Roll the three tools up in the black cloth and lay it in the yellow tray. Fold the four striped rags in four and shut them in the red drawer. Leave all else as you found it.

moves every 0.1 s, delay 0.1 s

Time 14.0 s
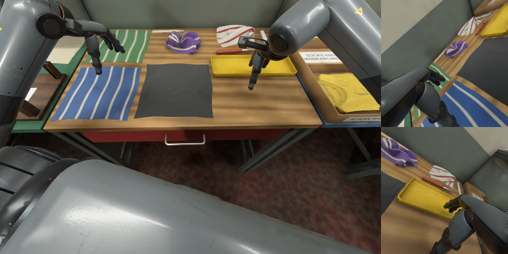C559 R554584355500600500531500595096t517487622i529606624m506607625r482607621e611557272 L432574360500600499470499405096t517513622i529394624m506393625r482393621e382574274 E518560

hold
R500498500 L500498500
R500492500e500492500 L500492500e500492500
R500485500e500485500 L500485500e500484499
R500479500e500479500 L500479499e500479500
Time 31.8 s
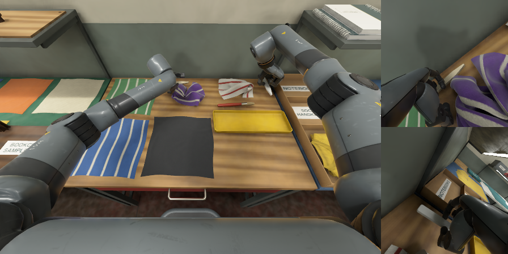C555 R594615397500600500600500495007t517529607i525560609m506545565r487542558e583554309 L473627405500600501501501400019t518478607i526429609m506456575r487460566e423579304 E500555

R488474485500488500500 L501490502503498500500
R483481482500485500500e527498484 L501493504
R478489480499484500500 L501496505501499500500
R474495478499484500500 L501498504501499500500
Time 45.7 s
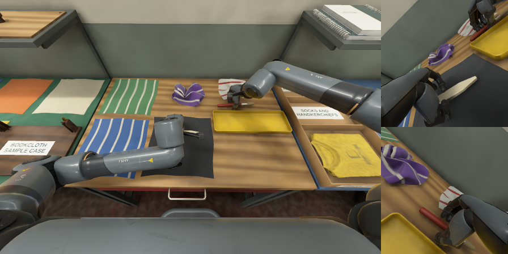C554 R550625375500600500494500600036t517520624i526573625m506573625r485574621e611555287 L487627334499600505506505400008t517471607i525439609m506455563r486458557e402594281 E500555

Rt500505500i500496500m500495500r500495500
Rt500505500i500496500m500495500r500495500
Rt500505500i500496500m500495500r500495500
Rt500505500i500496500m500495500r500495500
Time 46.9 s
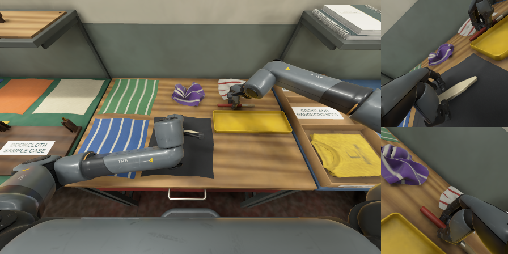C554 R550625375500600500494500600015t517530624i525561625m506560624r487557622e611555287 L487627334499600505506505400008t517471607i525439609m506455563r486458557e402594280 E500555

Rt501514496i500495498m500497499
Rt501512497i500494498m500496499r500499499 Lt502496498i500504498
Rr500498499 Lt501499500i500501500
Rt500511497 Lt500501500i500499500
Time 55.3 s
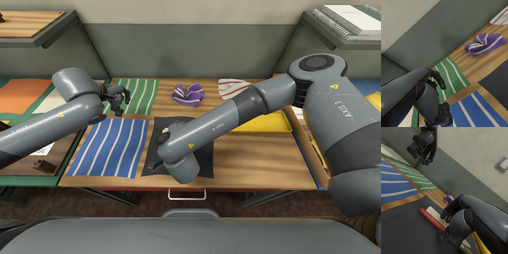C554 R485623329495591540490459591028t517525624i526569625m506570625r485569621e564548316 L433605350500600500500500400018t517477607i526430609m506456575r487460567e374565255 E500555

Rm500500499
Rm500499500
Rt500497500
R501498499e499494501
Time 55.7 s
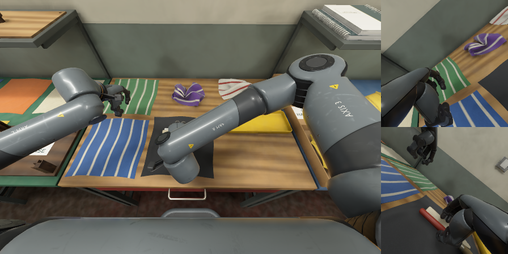C554 R485623329495591540490459591028t517525623i526569625m506570624r485569621e564548316 L433605349500600500500500400018t517477607i526430609m506456575r487460567e374565255 E500555

R501496499t500497501e496489501 Le500500500
R500492499499500500500t500499501e497487501
R500490499498501500500t500501500e497484500
R501486501497501499500t500502500e498476500
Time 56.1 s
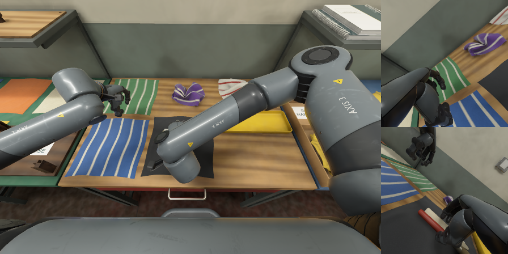C554 R485620328495592539490460591031t517522624i526569625m506569625r485569621e563544316 L433605349500600500500500400018t517477607i526430609m506456575r487460567e374565255 E500555

R506485501495501499500e504473498
R514485503494502499500
R521487504493502499500
R527487506493502500500
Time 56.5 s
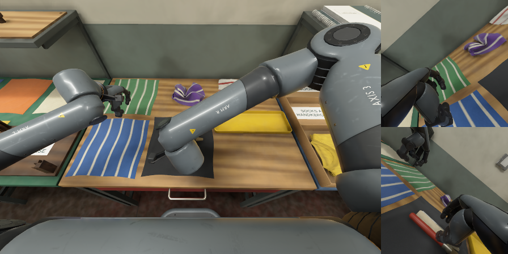C554 R491614329498595531492469595029t517524624i526570625m506569625r485569621e569532314 L433606349500600500500500400018t517477607i526430609m506456575r487460567e374565255 E500555

R530489506492502500500
R529490505492502499500
R526491505493501499500
R520493505495501499500
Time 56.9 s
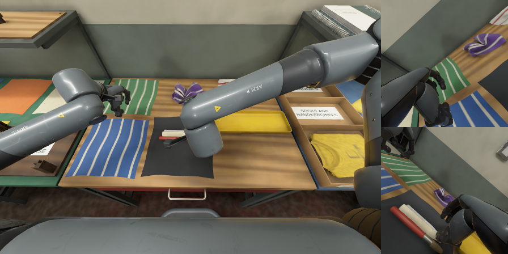C554 R502610331498598521494479597029t517524624i526569625m506569625r485569621e580527309 L433606350500600500500500400018t517477607i526430609m506456575r487460567e374565255 E500555

R513496503497501500500
R506498501
hold
R500500500
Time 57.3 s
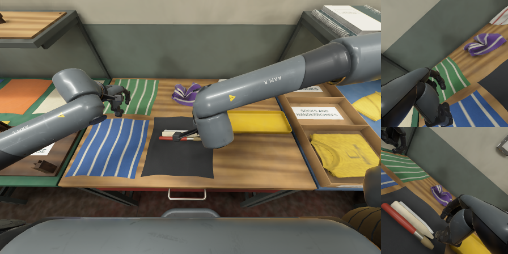C554 R507608332499598518495482598029t517524624i526570625m506569625r485569621e588524305 L433606349500600500500500400018t517477607i526430609m506456575r487460567e374565255 E500555

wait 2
Lt500503506i500495507m500500507r500501502
Lt500514513i501482514m500494525r500500518
Lt500526514i502470513m500469543r500486542
Lt501529508i502472505m500445539r497453550
Lm500450521r495441533
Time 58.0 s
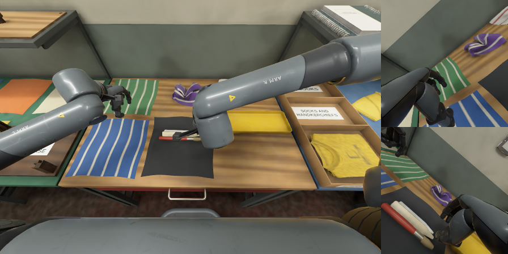C554 R507608332499598518495482598029t517524624i526570625m506569625r485569621e588524305 L433606349500600500500500400046t516492621i528410624m506448604r487460589e374565255 E500555

Lm500468505r496455511
Lt500504499i500498500m500486500r498476499
Lr499488498
hold
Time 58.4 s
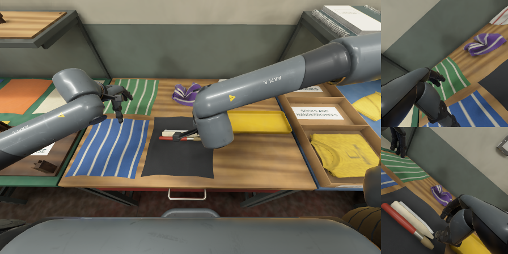C554 R507608332499598518495482598029t517524624i526570625m506569625r485569621e588524305 L433606349500600500500500400096t517511622i529394623m506395625r483399622e374565255 E500555

R500500501
R500500502 L500500501 B499500500
R500500503 L500500503 B497500500
R500500504 L500500505 B495500500
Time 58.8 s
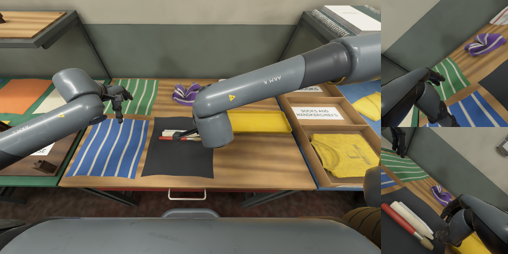C554 R507608332499598518495482598029t517524624i526570625m506569625r485569621e588525305 L433606350500600500500500400096t517513622i529394623m506393625r482393621e374565255 E500555

R501500505 L500499506 B494500500
R501500507 L500499507 B492500500
R500499510 L501500509 B490500500
R500499511 L500500510 B489500500
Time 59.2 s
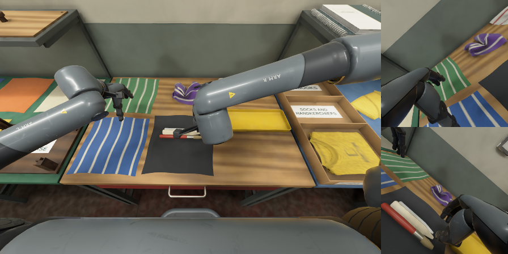C554 R507608335499598518495482598029t517524624i526570625m506569625r485569621e588525305 L433605352500600500500500400096t517513622i529394623m506393625r482393621e375566258 E500555

R500499511 L500499511 B489500500
R500500512 L500500513 B488500500
R500500513 L500500514 B486500500
R500500514 L500500514 B485500500
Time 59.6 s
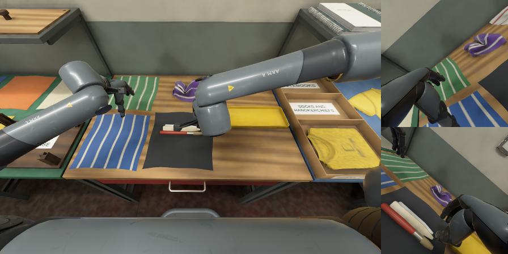C554 R507608340499598518495482598029t517524624i526570625m506569625r485569621e589525305 L433606358500600500500500400096t517513622i529394623m506393625r482393621e377568262 E500555

R500500514 L500499514 B485500500
R499500516500500500500 L500499515 B484500500
R500500517 L500500516 B484500500
R500499516 L500500516 B484500500
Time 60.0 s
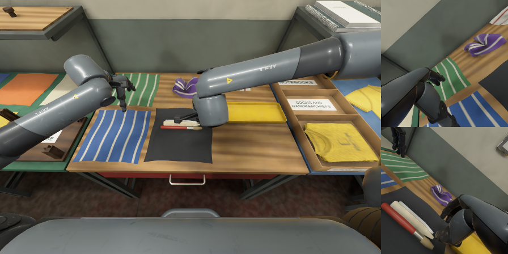C554 R507608347499598517495483598029t517524624i526570625m506569625r485569621e588525305 L433606364500600500500500400096t517513622i529394623m506393625r482393621e379570267 E500555

R500499516 L500500516 B484500500
R500500516500500500500 L500500516 B483500500
R500500515 L501499516 B484500500
R500500514 L500499515 B485500500
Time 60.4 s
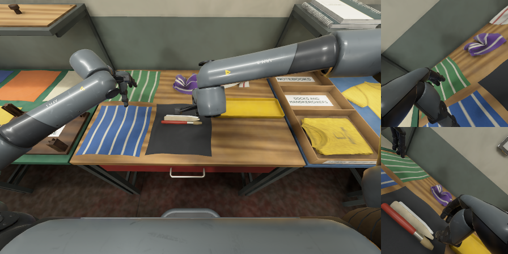C554 R507608354499598517495483598029t517524624i526570625m506569625r485569621e588526305 L433606371500600500500500400096t517513622i529394623m506393625r482393621e382572273 E500555

R500500514 L500500514 B486500500
R500500514 L500500513 B486500500
R500500513 L500500512 B487500500
R500500511 L500499511 B488500500
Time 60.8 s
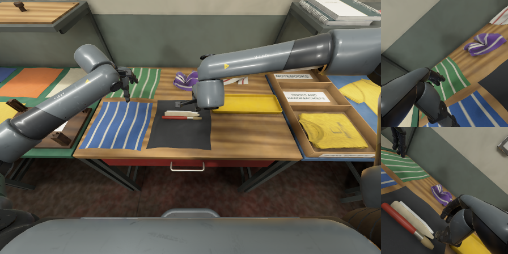C554 R507608360499599517495483598029t517524624i526570625m506569625r485569621e587527306 L433606378500600500500500400096t517513622i529394623m506393625r482393621e385573277 E500555

R500500510 L500500510 B489500500
R500500509 L500500509 B491500500
R500499507 L500500508 B493500500
R500500506 L500500507 B494500500
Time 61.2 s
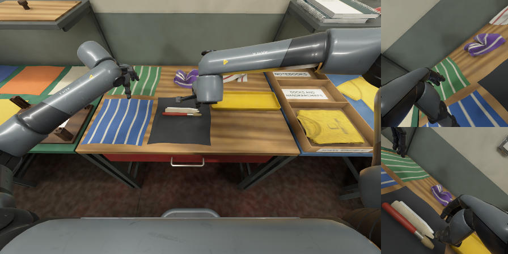C554 R507608365499598517495483598029t517524624i526570625m506569625r485569621e586527307 L433606382500600500500500400096t517513622i529394623m506393625r482393621e387573281 E500555

R500500505 L500500505 B495500500
R500500503
L501500501 B499500500
hold
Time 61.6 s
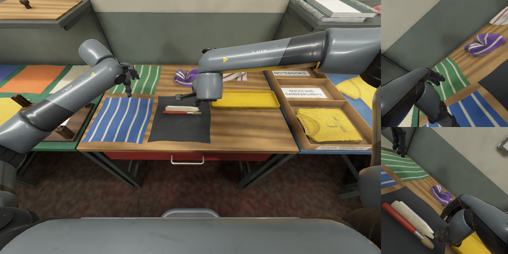C554 R507608367499598517495483598029t517524624i526570625m506569625r485569621e585528307 L433606384500600500500500400096t517513622i529394623m506393625r482393621e388573282 E500555

L500500500
hold
hold
hold
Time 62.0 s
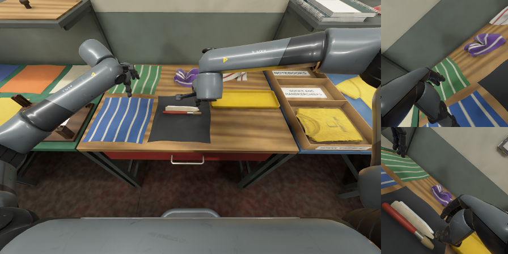C554 R507608367499598517495483598029t517524624i526570625m506569625r485569621e585528307 L433606384500600500500500400096t517513622i529394623m506393625r482393621e388573282 E500555

R501500502499500500500 L503500500t500499500i500501500m500501499r500501500
R501500504498501500500m500501500r500501500 L507500500t500495502i500503501m500501500r500504500
R502500507497501501500 L511500500500500499500t500498501m500501500r500502500
R502500509496501501500t500499500i500501500 L514501500t500492502i500506501m500502500r500505500
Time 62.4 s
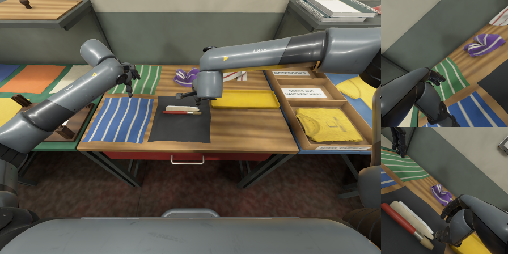C554 R507608368499599516496484599029t517524624i526570625m506569625r485569621e585528307 L435606384500600500500500400096t517511622i529395624m506394624r482395621e389573283 E500555

R503500510496501501500 L516501501t500489503i499507502m500503501
R503500510496501501500r500501500 L517501501500500499500t500496500i500504500m500504500r500504500
R503501510496501501500 L516502500m500505500r500503500
R502501509496501501500i500501500m500501500 L515503500i500502499r500505500
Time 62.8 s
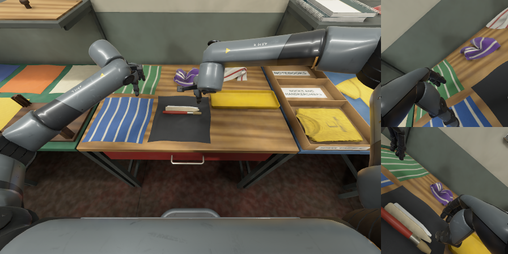C554 R508609372498599510497490599031t517523624i526570625m506570625r485570621e585529307 L441606385502600500500500400086t517503625i528402626m506397625r483400621e392575285 E500555

R503501509496501500500 L515503500500500499500i500503500m500505500
R503501509496501500500t500499500m500501500r500501500 L515504500t500497500i500505500m500505500r500505500
R503502508497501501500 L514504500t500494499m500505500r500504500
R502502507498501501500i500501500m500501500 L514504500t500506499i500505500m500505500r500505500
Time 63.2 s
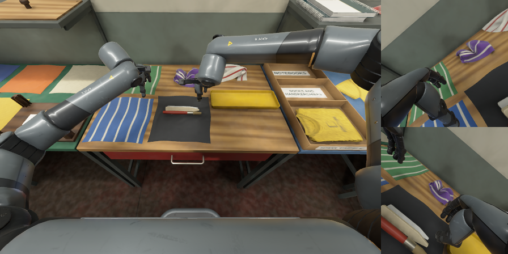C554 R509609375497600504499496600032t517523624i526571625m506571625r485571621e584530308 L448608385503600500500500400082t517503624i528406625m506404625r483405621e395577287 E500555

R502502507498501500500 L514504500500500499500m500505500r500504500
R502502506t500499500r500501500 L513505500i500505500m500505500r500505500
R502502506499500500500 L513505500m500505500r500504500
R501503505t500499500m500501500 L512505500t500493501i500502500m500501500r500505500
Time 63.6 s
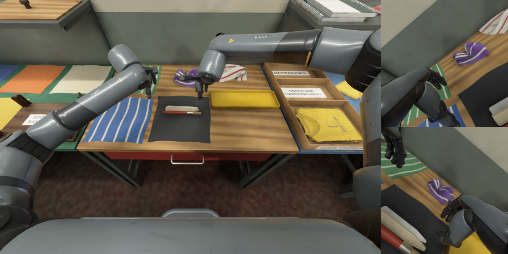C554 R510610378497600501500499600033t517522624i526572625m506572625r485572621e583532309 L454610385503600500500500400082t517509623i527411625m506410625r484411621e398579289 E500555

R502504505 L512506499t500479503i499508500m500504500
R502505504t500499500i500501500 L512507499t500496500i500505500m500505500r500504500
R501507504 L511508500t500497499i500504500m500505500r500504500
R501509504t500498500i500501500m500501500r500501500 L511509500t500497498i500504500m500505500r500505500
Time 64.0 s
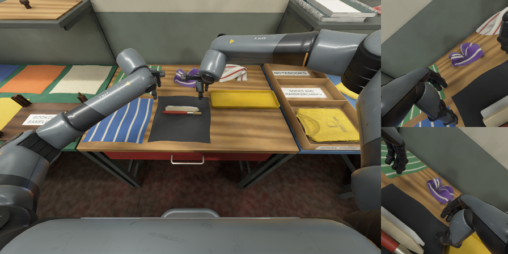C554 R511612380497600500500500600035t517521624i526572625m506573625r485573621e583533309 L459612385503600500500500400063t517496625i527418625m506415625r484416621e401581291 E500555

R501511504 L510510500t500493499m500505500r500505500
R502511504 L510511499t500490500i500505500m500505500r500505500
R502512503 L509511499t500488500m500505500r500504500
R501512502i500501500 L508510499t500493500i500505500r500504500
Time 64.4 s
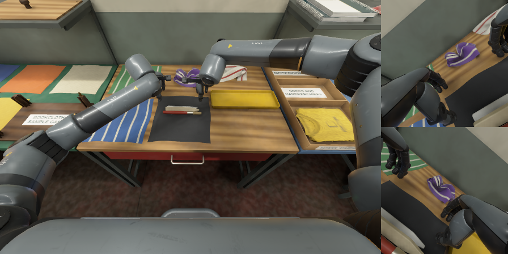C554 R511616382497600500500500600037t516520624i526573625m506574625r485574621e582536310 L464617384503600500500500400053t517491624i526423625m506421625r485422621e404583292 E500555

R500509501 L506508499t499500500i500502500r500502500
R500506501 L504506499t500497500m500502500
L502503499t500491499i500505499m500503499
Lt502478496i499512498m500506499
